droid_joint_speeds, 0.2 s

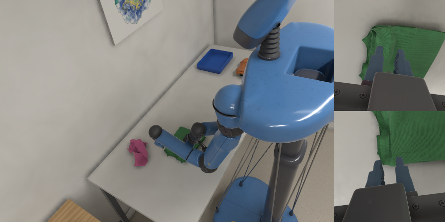R joints -55 7 106 -17 -96 50, 394 115 899, 39 5 -92, 1 -100 -5, 23. L joints -1 13 98 23 -103 9, 530 126 896, 11 -38 -92, 1 -93 38, 22. Torso joints 705. Base. Camera -172 848 2086, 49 -55 -68, -83 -54 -16

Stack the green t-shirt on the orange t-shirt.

[0.16, -0.20, 0.24, 0.09, 0.02, -0.13, 0.50, -0.34, 0.07, -0.02, -0.31, 0.00, 0.24, 0.50, 0.000, 0.000, 0.000, 0.00]
